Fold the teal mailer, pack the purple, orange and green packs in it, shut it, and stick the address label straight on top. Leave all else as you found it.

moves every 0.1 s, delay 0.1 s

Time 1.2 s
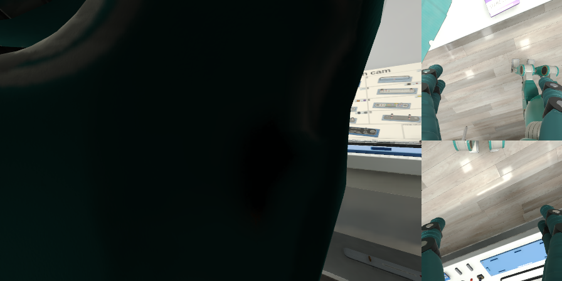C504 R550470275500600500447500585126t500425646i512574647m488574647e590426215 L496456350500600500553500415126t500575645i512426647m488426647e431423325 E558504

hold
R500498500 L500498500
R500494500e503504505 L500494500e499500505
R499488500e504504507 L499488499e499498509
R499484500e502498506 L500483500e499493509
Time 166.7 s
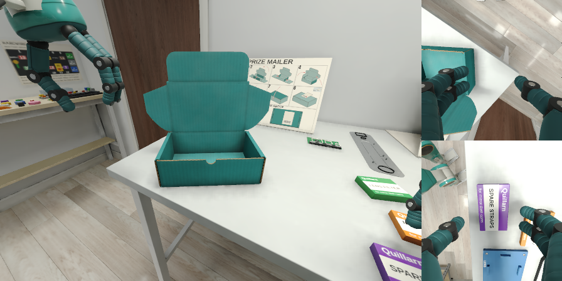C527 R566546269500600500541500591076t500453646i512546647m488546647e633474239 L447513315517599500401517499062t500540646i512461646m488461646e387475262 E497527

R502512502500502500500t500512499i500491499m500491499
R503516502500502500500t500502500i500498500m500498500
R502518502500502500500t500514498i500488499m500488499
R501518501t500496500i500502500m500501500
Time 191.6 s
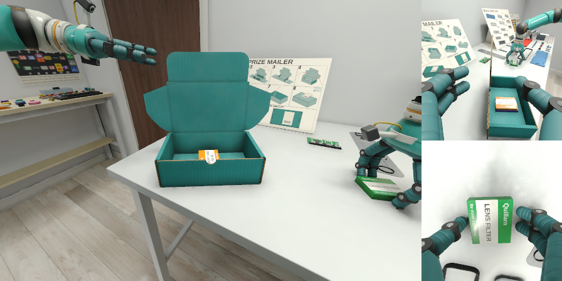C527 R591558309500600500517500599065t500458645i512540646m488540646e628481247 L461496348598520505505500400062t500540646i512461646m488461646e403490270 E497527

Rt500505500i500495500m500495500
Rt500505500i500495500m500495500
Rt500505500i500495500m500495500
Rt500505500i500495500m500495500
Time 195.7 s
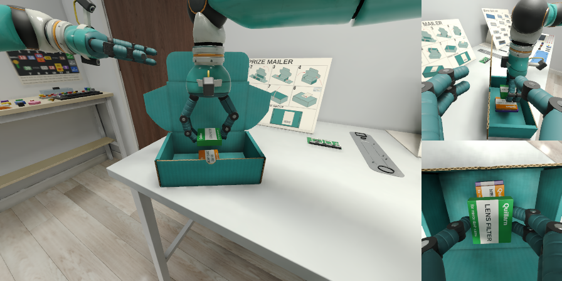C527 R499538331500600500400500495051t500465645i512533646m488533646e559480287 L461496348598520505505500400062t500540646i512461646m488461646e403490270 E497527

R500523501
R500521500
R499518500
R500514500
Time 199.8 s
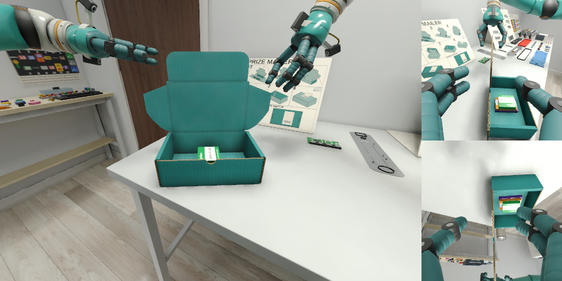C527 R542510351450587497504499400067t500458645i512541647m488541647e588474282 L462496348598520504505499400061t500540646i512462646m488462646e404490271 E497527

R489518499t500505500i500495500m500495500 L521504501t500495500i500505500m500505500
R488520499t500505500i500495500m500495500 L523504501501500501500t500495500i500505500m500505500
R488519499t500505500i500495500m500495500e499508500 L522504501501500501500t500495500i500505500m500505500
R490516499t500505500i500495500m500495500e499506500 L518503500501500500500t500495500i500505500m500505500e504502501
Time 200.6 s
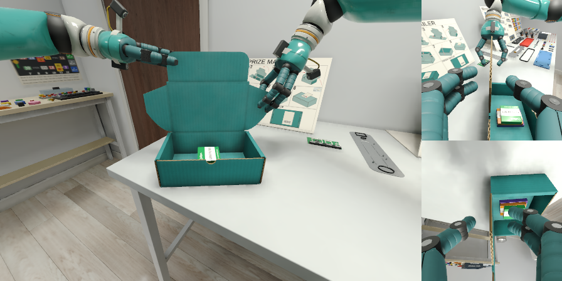C527 R534523350450587497504499400043t500470645i512530647m488529647e586481282 L477498349598521505504501400037t500527646i512473647m488474646e408492272 E497527

Rt500505500i500495500m500494500 Lt500494500i500505500m500504500
Rt500505500i500495500m500494500 L500500500t500494500i500505500m500504500
Rt500505500i500495500m500494500 Lt500494500i500505500m500504500
Rt500505500i500495500m500494500 Lt500494500i500505500m500504500
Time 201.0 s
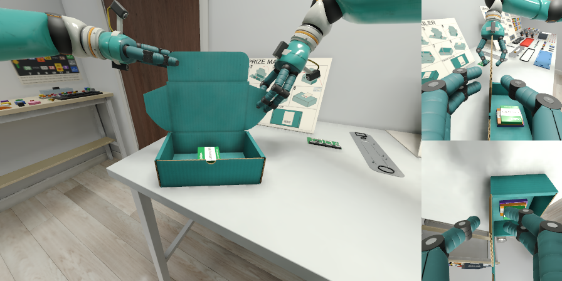C527 R534523350450587497504499400030t500476645i512524647m488523647e586481282 L477499349598521505505501400024t500520646i512479647m488478646e408493272 E497527

Rt500505500i500495500m500494500 Lt500494500i500505500m500504500
Rt500505500i500495500m500494500 Lt500494500i500505500m500504500
Rt500505500i500495500m500494500 L500500500501500500500t500494500i500505500m500504500
Rt500505500i500495500m500494500 L500500498505500500500t500494500i500505500m500504500
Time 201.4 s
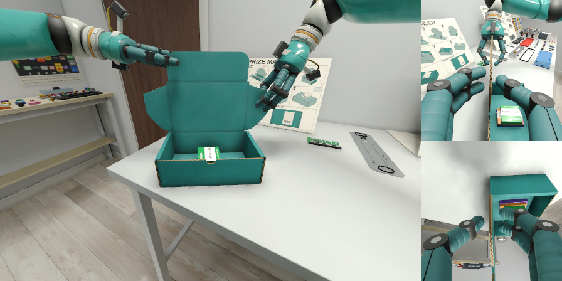C527 R534523350450587497504499400018t500482645i512518647m488516647e586481282 L477499349598521505505501400012t500513646i512485647m488483646e408493272 E497527

Rt500505500i500495500m500494500 L500501496510500500500t500494500i500505500m500504500
Rt500505500i500495500m500494500 L500502494518500501500i500505500m500504500
Rt500505500i500495500m500494500 L500502491524500501500t500499499i500500499m500505500
Rt500505500i500495500m500499499 L500503490526500501500t500500499i500501499
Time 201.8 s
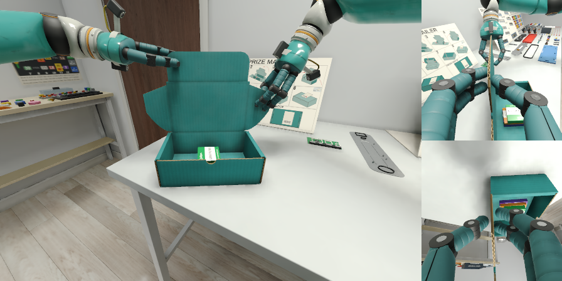C527 R534523350450587497504499400006t500488645i512512647m488509647e586481282 L477499347598520508505517402002t500507646i512488647m488488646e405496269 E497527

Rt500505500i500495500 L501504490526500501500m500505500
Rt500499500i500495500 L501505491526500502500i500502499m500505500
Rt500505498i500496498m500490497 L501506492526500502500m500505500e492516487
Rt500511494i500492495m500485494 L501507492527501501500t500493497i500508497m500503498e494517487
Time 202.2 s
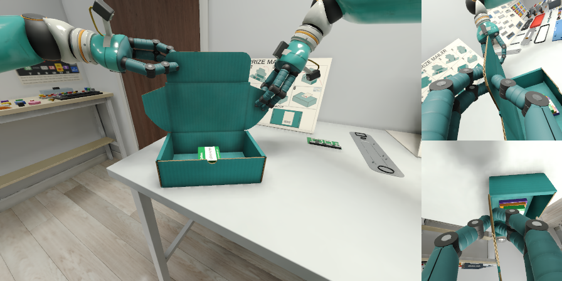C527 R534523350450587497504499400001t500491646i512508647m488510647e586481282 L477500343597518516504554416002t500508646i512485648m488493647e400504263 E497527

Rt500517491i500489494m500482493 L500508492527501501500t500487494i500514495m500506496
Rm500484493 L500510493526500501500t500483491i500520492m500509494
L500511495526500502500i500522492
L500513496527500502500i500522491m500508496
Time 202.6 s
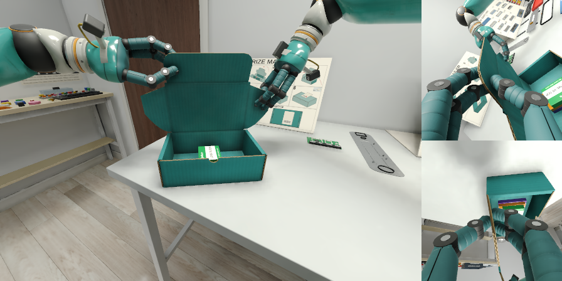C527 R534523350450587497504499400000t500492645i512506646m488508647e586481282 L477502340597511522503582443000t500506645i512482648m488495645e398511257 E497527

L500514497527500502500t500486493
L499515498526500502500i500522491m500509496
L499515498526500502500
L499515499526500502500t500488493m500511495e510514493
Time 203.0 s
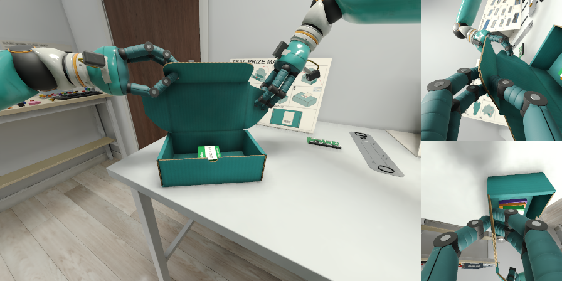C527 R534523350450587497504499400000t500492645i512507646m488507647e586481282 L477505338597504525502598480000t500504644i512483648m488493645e401520253 E497527

L499515500526500502500
L499514501526500502500i500518493m500513495
L500514501526500502500
L500513503526500501500
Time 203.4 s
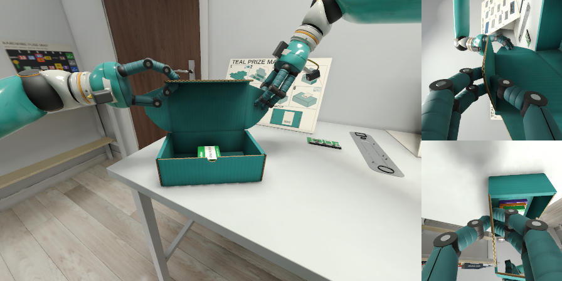C527 R534523350450587497504499400000t500492645i512507646m488507647e586481282 L477510337597496525499598520000t500505644i512486647m488493646e406526250 E497527

L499513504525500501500
L499511503520500501500
L500508502513500501500
L500505501503500501500t500487493i500514494m500513494
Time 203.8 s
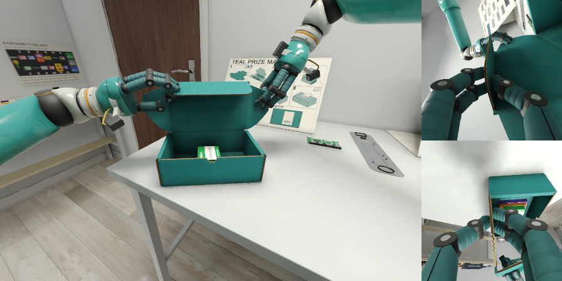C527 R534523350450587497504499400000t500492645i512507646m488507647e586481282 L477514338597488522498585553000t500505644i512488647m488493646e413529251 E497527

L500502501494500501500
L499499500485501500500
L499496499478501499500e486495499
L500495499475500499500e484493498
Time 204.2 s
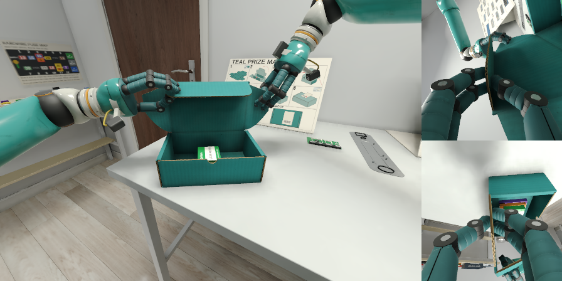C527 R534523350450587497504499400000t500492645i512507646m488507647e586481282 L477514338597490523498587549000t500505644i512488647m488492646e412528251 E497527

L500495499475500499500
L499495499475500499500
L500496499476500499500
L500497500481500499500
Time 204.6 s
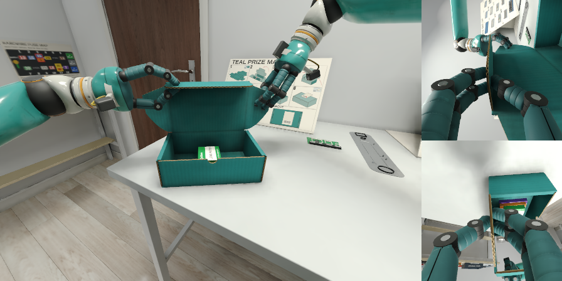C527 R534523350450587497504499400000t500492645i512507646m488507647e586481282 L477511337597496525499599516000t500505644i512489647m488492646e406526250 E497527

L499498500487501500500
L499500500493501500500
Lm500515493
hold
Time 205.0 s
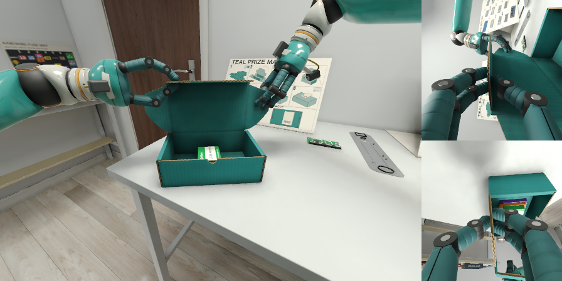C527 R534523350450587497504499400000t500492645i512507646m488507647e586481282 L477509337597501525500600497000t500505645i512489646m488492646e404523251 E497527

hold
Lt500493497i500506498m500508497
Lt500499500i500500501m500500501
Lt500501500i500498500m500499500
Lt500503499i500498499m500498499
Lt500504499i500497499m500497499
Lt500510500i500493499m500493499
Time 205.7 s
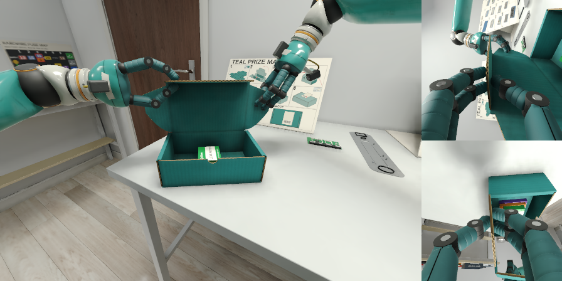C527 R534523350450587497504499400000t500492645i512507646m488507647e586481282 L477510337597501525500600497004t500508644i512486647m488489647e403523251 E497527

Lt500518501i500484499m500483499
Lt500524501i500474498m500474499
Lt500522500i500471497m500479500
Li500481499
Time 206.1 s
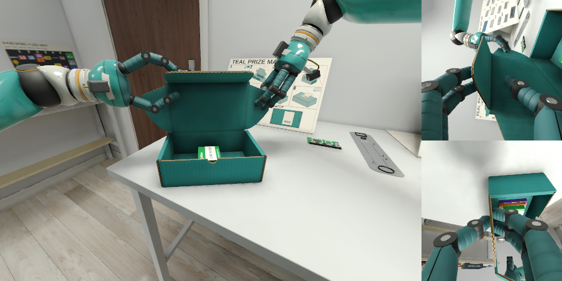C527 R534523350450587497504499400000t500492645i512507646m488507647e586481282 L477510337597501525500600496044t500528646i512466646m488469646e404523251 E497527

Lt500507500i500497501m500496501
Li500507502
L496499500
L489498500
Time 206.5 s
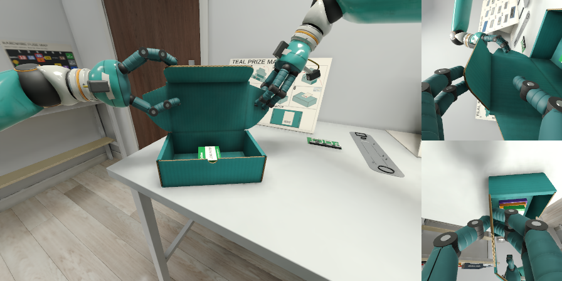C527 R534523350450587497504499400000t500492645i512507646m488507647e586481282 L477510337597501525500600496062t500539645i512458646m488462647e404523251 E497527

L480497499i500503500
L472495499
L472494499504503503500
L478494501510507507500
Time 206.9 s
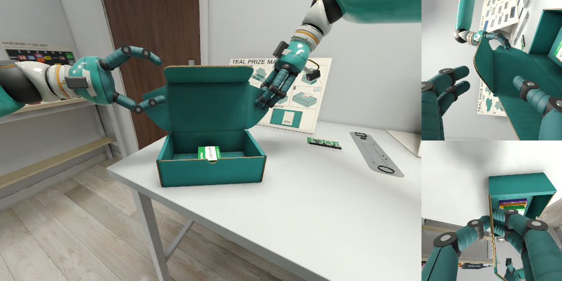C527 R534523350450587497504499400000t500492645i512507646m488507647e586481282 L467508337597501525500600497060t500539645i512462647m488462647e400522250 E497527

L486495503514511511500
L490496504517514514500
L493496504519515515500
L493496504519515515500
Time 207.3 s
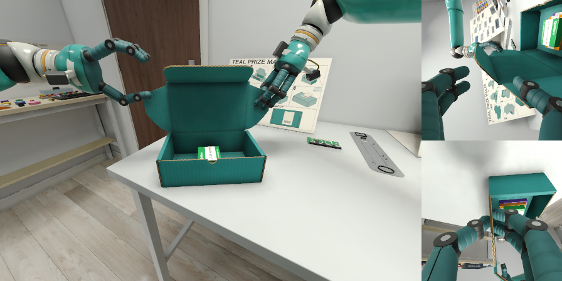C527 R534523350450587497504499400000t500492645i512507646m488507647e586481282 L461506338599514509484596521060t500539645i512462647m488462647e399513257 E497527

L493496504519514515500
L493496503519514515500
L493496503519515515500
L493496503519515515500
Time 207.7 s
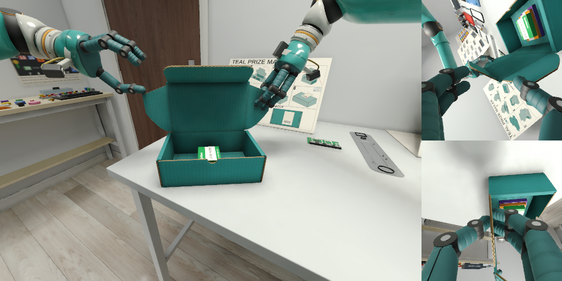C527 R534523350450587497504499400000t500492645i512507646m488507647e586481282 L458505339594535496472581552060t500539645i512462647m488462647e403499267 E497527

L494496503519515515500
L494496503519514515500
L494495503519514515500e501476507
L493496502519515516500
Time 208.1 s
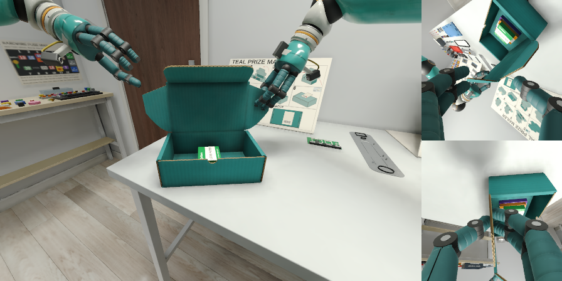C527 R534523350450587497504499400000t500492645i512507646m488507647e586481282 L455503340581557490471555578060t500539645i512462647m488462647e406488273 E497527

L493496502520515515500
L494496503520515515500
L494496503519514515500
L495496502518514514500
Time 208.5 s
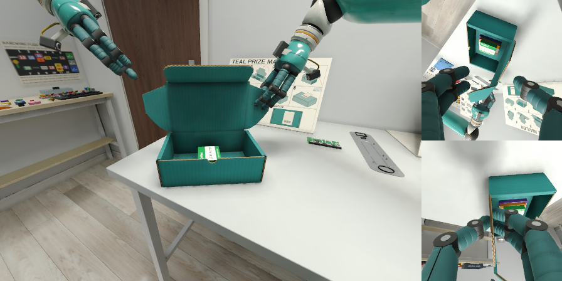C527 R534523350450587497504499400000t500492645i512507646m488507647e586481282 L452502341564577494482523596060t500539645i512462647m488462647e406480274 E497527

L498503505515512512500
L504513511511508508500
L508518514506504504500
L508517513
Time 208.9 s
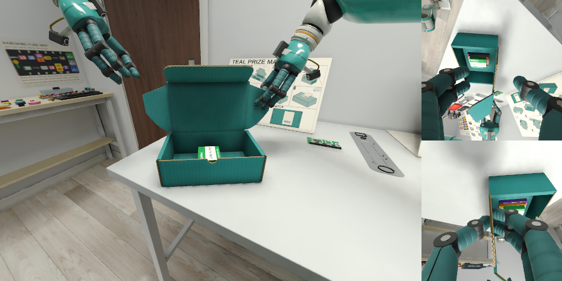C527 R534523350450587497504499400000t500492645i512507646m488507647e586481282 L452505345551586501495501600060t500539645i512462647m488462647e406478274 E497527

L505511509
L503506503
Rm500487494
hold
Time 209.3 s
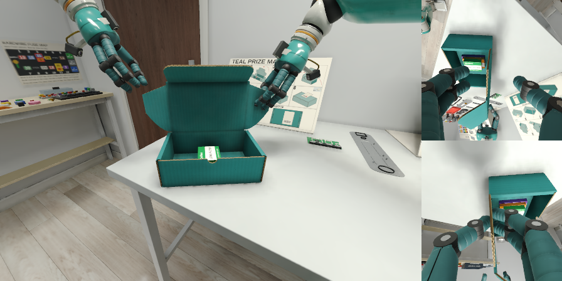C527 R534523350450587497504499400000t500492645i512507646m488507647e586481282 L454509348550586502495501600060t500539645i512462647m488462647e410479276 E497527

hold
L502504500t500495500i500505500m500505500
Rt500515492i500491496m500488495 L505509500
L508515499501499501500t500495500i500505500m500505500
Rt500514493 L510519499t500495500i500505500m500505500
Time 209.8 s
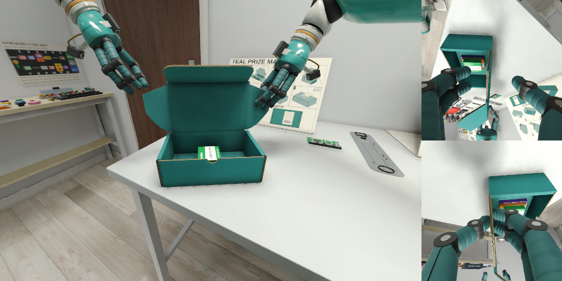C527 R534523350450587497504499400000t500492645i512507646m488507647e586481282 L455511348550586502495501600054t500536646i512465647m488465647e410480276 E497527

L511520499501499500500t500495500i500505500m500505500
L511520500502499500500t500495500i500505500m500506500
L508516500t500495500i500505500m500506500
L506512499t500495500i500505500m500506500
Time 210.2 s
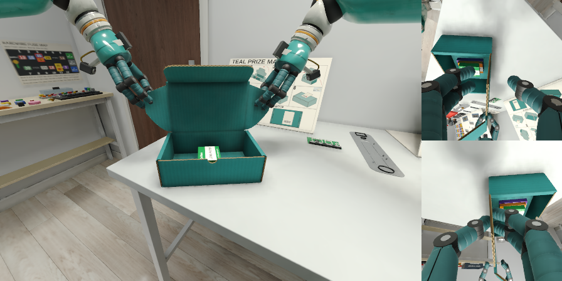C527 R534523350450587497504499400000t500492645i512507646m488507647e586481282 L459520347549587505494498600043t500530646i512470647m488470647e410486275 E497527

Lt500495500i500505500m500506500
L501502500t500495500i500505500m500506500
Lt500495500i500505500m500506500
Lt500495500i500505500m500506500
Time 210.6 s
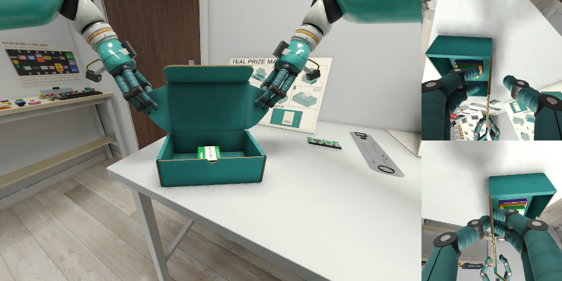C527 R534523350450587497504499400000t500492645i512507646m488507647e586481282 L461523347549587505493498600030t500524646i512476647m488477647e410488274 E497527

Lt500495500i500505500m500506500
Lt500495500i500505500m500506500
Lt500495500i500505500m500506500
L500500499500499500500t500495500i500505500m500506500
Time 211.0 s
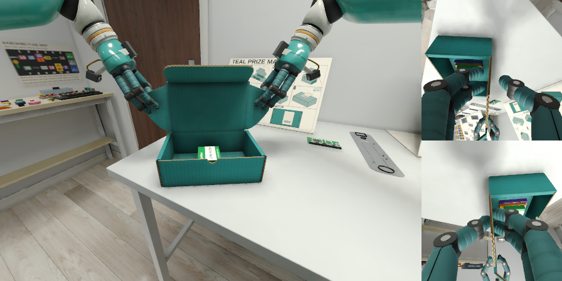C527 R534523350450587497504499400000t500492645i512507646m488507647e586481282 L461523347549587505493498600018t500518646i512482647m488484647e410488274 E497527

R500500498501505501500 L501500498500494499500t500495500i500505500m500506500
R499500496501511501500 L501500496500489499500t500495500i500505500m500506500
R500500493501518500500i500492496m500489495 L502500493500482500500t500495500i500505500m500506499e479509487
R499500491501522500500 L502500491501477500500t500495500i500505500m500505499
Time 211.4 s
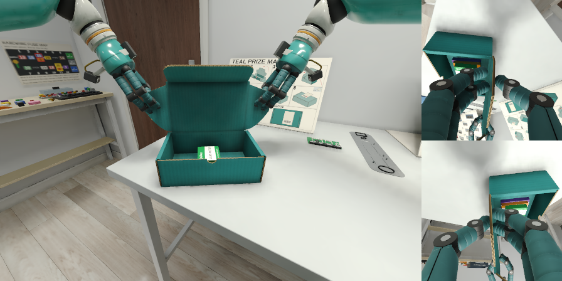C527 R534523349450587504493500400000t500492645i512507646m488507647e593483279 L461523346549586511482498598005t500511646i512488647m488492647e405491271 E497527

R498499490502524501500 L503500489501476499500t500500499i500505500m500501500
R497499490502525502500 L504500490500475499500t500500499i500506500m500501499
R496500490501525502500i500494498m500487495 L506501491500475499500t500493497i500503498m500506497
R494500490501525502500e514497491 L508501491501475499500t500486495i500505497m500509496
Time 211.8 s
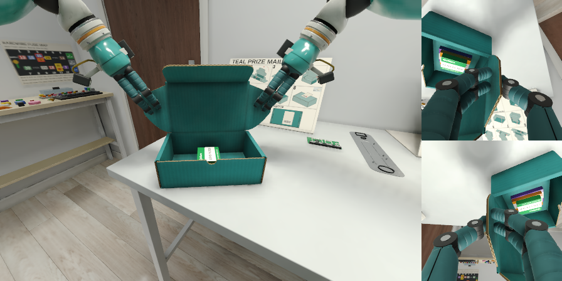C527 R533523346454586521463503407000t500492645i512506645m488508647e602484273 L462523343543586527452497587004t500513646i512493647m488492648e398494267 E497527

R492500490501524502500 L508501491502475499500t500481492i500507495m500512495
R492500490501524502500 L509501492502475499500i500506497
R492501491501525502500 L509501493502475498500t500485493m500513495
R491501492502525502500 L510501493502475498500
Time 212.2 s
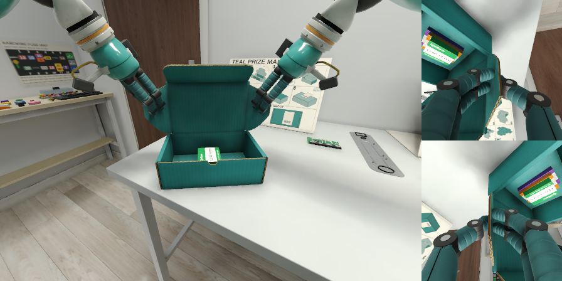C527 R531523342463585538432503427000t500492645i512507646m488507647e607484270 L465523339531585543423496564000t500510646i512496645m488492647e396497264 E497527

R490501493502524502500 L510502494502475498500
R489501493502524502500 L511502495502475498500
R489501494502525503500 L511502495502475498500
R489502494502525503500 L511502496503475498500
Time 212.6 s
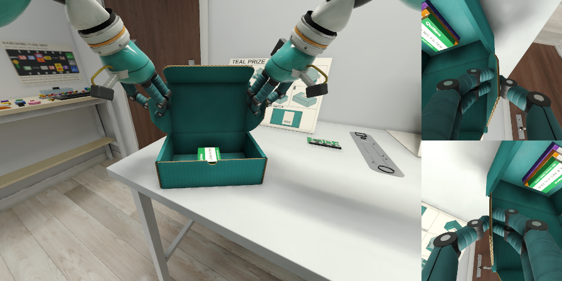C527 R528524339478582552410503457000t500492645i512507646m488506647e605486271 L468524337516582555405497531000t500510646i512496645m488493647e401501265 E497527

R489502494504524503500i500492497m500490495 L511503496504475498500
R489503494505523503500 L511504496506476498500
R491505494507520504500 L510505495508479498500
R493506493510516503500 L508507494510483498500
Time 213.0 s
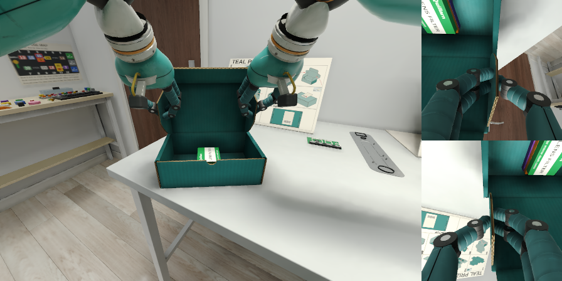C527 R525525337494578562400500491000t500492645i512507646m488506647e596491275 L472524335497578562400500495000t500510646i512496645m488493647e410504268 E497527

R496510490515510503500 L505511491515491499500
R499515487520503502500 L503515488520497501500
R501517487521497500500 L500517488521502504500i500508497m500511495
R503517489518494498500 L498517490518506505500
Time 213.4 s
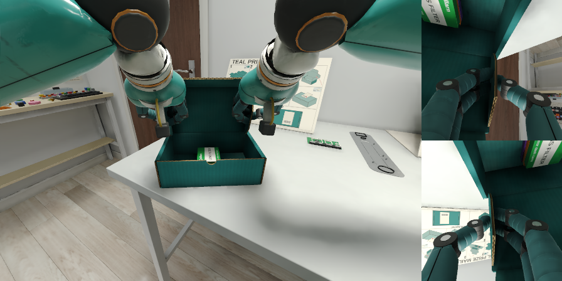C527 R523528333501563578400495506000t500492645i512507646m488506647e595499273 L474528331488563577402506480000t500509645i512495645m488494647e412511265 E497527

R503514492514494497500e512511487 L498515492514507505500
R503512495511495497500e509507491 L498512494510505504500
R502507498e505504495 L499508498505503503500
R501504500502499499500e501502498
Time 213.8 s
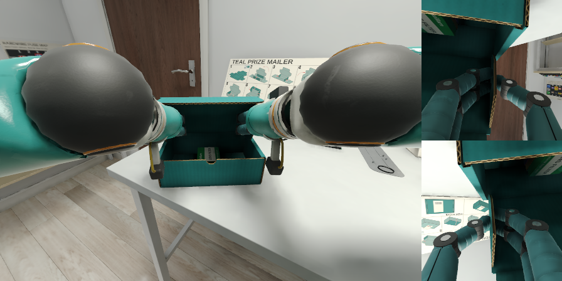C527 R524533330496544590400497497000t500492645i512508647m488506647e600504267 L474533327492544590401504489000t500509645i512495645m488494647e406516259 E497527

R500501501 Li500509495m500510495
L499502501
hold
hold
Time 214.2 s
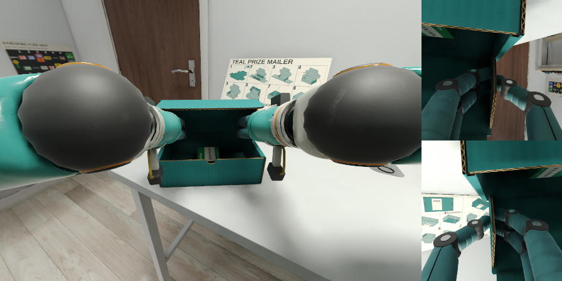C527 R524534329495542591400498496000t500492645i512508647m488506647e600505267 L473533327492542590400502490000t500509645i512495645m488494647e405516258 E497527

hold
Rt500509496i500494498m500494498 L500501501
Rt500501500i500499500m500499500
Rt500499500i500501500m500501500
Rt500498500i500503500m500502500
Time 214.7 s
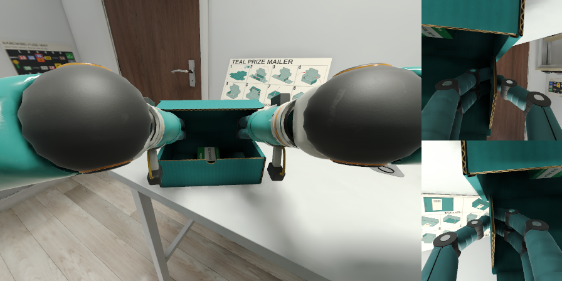C527 R524534329495542591400498496000t500491646i512508647m488507647e600505267 L473534327492542590400502490000t500509645i512495645m488494646e405516258 E497527

Rt500497499i500504499m500504499
Rt500494500i500506500m500508500
Rt500485499i500514500m500515500
Rt500475499i500520500m500522500
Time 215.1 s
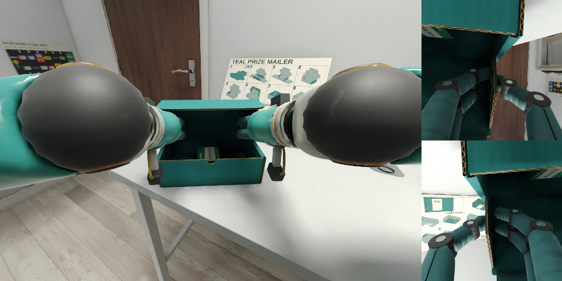C527 R524534329495542591400498496011t500485646i512513647m488512647e600505267 L473534327492542590400502490000t500509645i512495645m488494646e405516258 E497527

Rt500476499i500521500m500521500
Rt500488500
hold
Rt500501501i500503500
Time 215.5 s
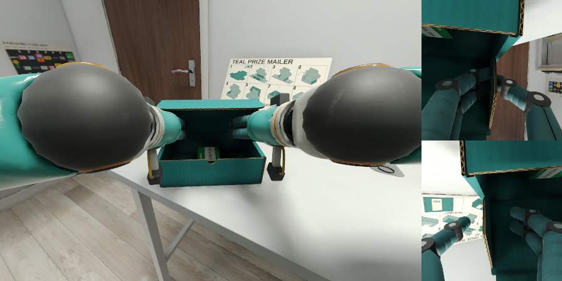C527 R524534329495542591400498496055t500462645i512534647m488534647e600505267 L473533327492542590400502490000t500509645i512495645m488494646e405516258 E497527

R500499498 Lt500487494i500510495m500509496
R501496491t500501500
R501493483500501500500
R500490476
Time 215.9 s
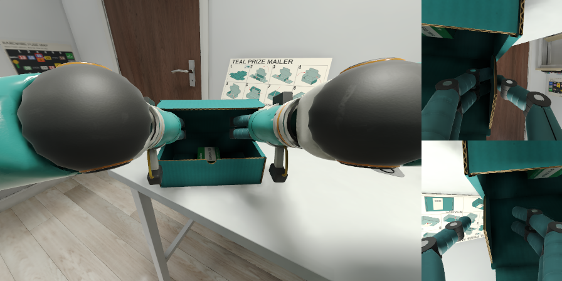C527 R525533327495542591400498496056t500463646i512536647m488535647e601505267 L473533327492542590400502490000t500509645i512495645m488494647e405516258 E497527

R501488473499501500500
R507489476497502500500
R516491483492501499500
R530494493485500499500
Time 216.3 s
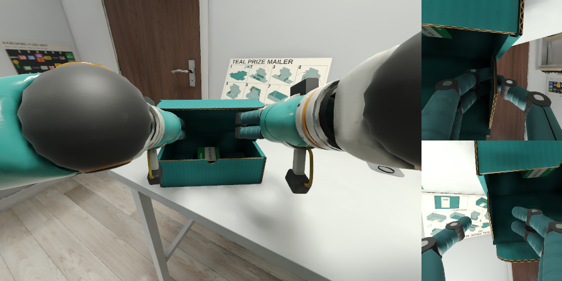C527 R526528316497545589400498498055t500463645i512536647m488535647e601505266 L473533327492542590400502490000t500509645i512495645m488494647e405516258 E497527

R539493501480499498500e537460488
R540492503479497498500e538453485
R533488504481492497500e534453481
R521483506485484496500
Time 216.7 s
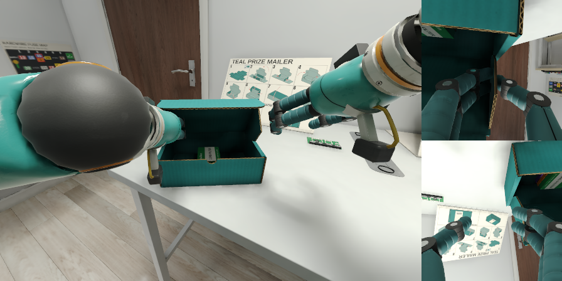C527 R542525315496568573400500495055t500463645i512536647m488535647e616490261 L473533327492542590400502491000t500509645i512495645m488494647e405516258 E497527

R510476509489477496500
R505475510491473496500
R504474510492472496500
R504474511493473496500
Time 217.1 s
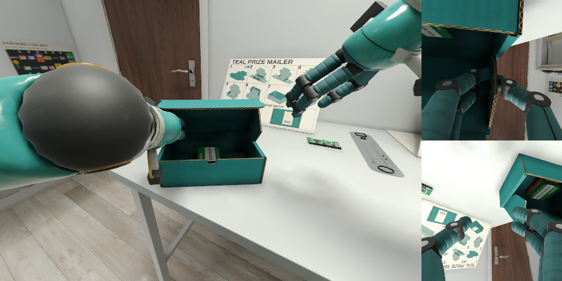C527 R546515318478580556408502461055t500463645i512536647m488535647e625473253 L473533327492542590400502490000t500509645i512495645m488494647e405516258 E497527

R502475510493472496500
R497479509495471497500
R490486507497471497500
R483495505500471498500 Li500511494
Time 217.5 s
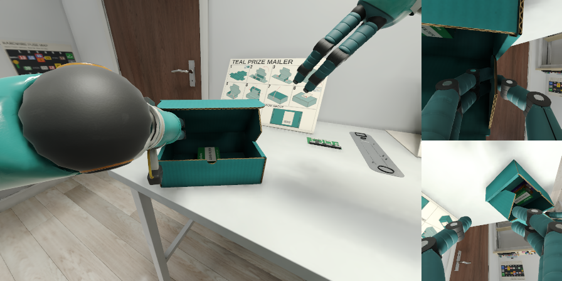C527 R546505322462585536432501427055t500463645i512536647m488535647e625466253 L473534327492542590400502490000t500509645i512495645m488494647e405516258 E497527

R477500503503471499500
R474503503505471499500
R472504503505471499500
R471505503505472499500
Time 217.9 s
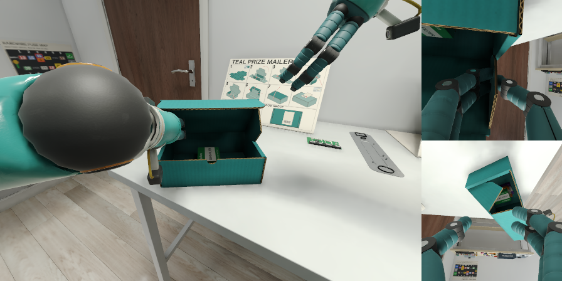C527 R535505323451585521470506405055t500463645i512536647m488535647e619470261 L473534327492542590400502490000t500509645i512495645m488494647e405516258 E497527

R467505502504475499500
R458505500501481498500
R451505499499488496500
R447505499497495494500
